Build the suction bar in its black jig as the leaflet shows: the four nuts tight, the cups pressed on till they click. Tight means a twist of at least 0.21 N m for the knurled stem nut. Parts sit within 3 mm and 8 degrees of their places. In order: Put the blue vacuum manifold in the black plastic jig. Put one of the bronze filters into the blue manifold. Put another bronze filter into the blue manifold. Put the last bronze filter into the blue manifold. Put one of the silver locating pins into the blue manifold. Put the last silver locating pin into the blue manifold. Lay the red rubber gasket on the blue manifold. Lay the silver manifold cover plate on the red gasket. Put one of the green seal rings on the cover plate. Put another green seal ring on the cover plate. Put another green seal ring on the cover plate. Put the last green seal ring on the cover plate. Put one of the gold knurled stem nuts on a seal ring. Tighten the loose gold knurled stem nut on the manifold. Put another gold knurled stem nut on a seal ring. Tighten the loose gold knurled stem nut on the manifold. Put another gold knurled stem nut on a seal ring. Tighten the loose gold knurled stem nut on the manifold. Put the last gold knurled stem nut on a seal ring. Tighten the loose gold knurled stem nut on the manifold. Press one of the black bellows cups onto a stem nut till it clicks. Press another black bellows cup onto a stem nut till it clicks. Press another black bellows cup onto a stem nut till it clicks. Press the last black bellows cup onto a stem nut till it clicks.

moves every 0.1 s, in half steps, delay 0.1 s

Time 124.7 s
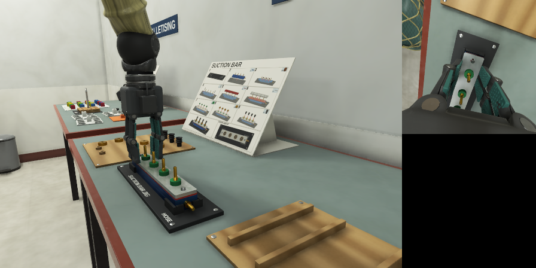C514 R467547397499600500585501552040e442389336

R499466509500498500500
R500454523500494500500
R499460541500484500500e500496488
R499474557500474500500
R501490566500468500500
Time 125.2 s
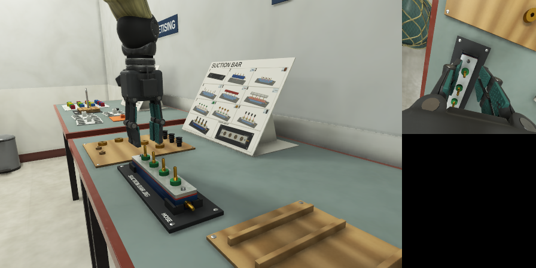C514 R467537404500600500580501560040e441387333

R500496570500464500500
R499498569500464500500e523530523
R499498569502466501500e523532523
R500500570503466499500e520534526
R500502570501466498500
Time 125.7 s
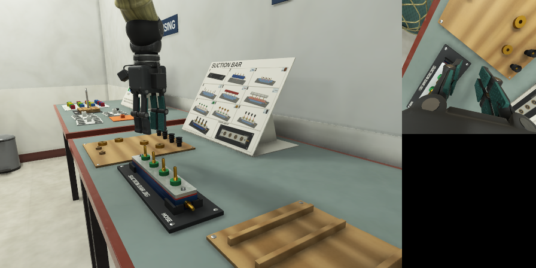C514 R467536421499600499559501581040e446394339

R499504569500466500500
R499508569502466501500
R501516566503466499500
R499524560501466498500e519548535
R498532550501468498500e521548531
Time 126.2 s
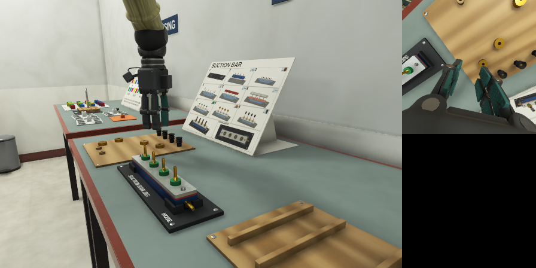C514 R468538440500600500529501596040e450404349

R500538535502474501500
R499536521502482501500
R498532511
R498522503501498498500
R500512500
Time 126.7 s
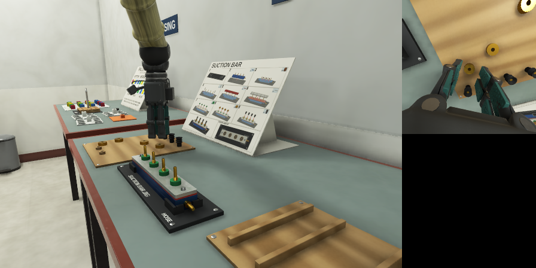C514 R468547449499600500509501600040e454415356

R500506500
hold
hold
hold
R498508499
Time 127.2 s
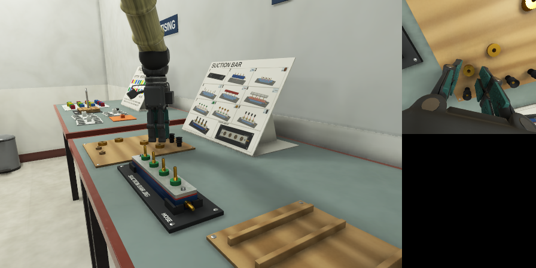C514 R468549449500600500509500600040e454416357

R498520499
R500524500
R500520500
R500514500
R500508500
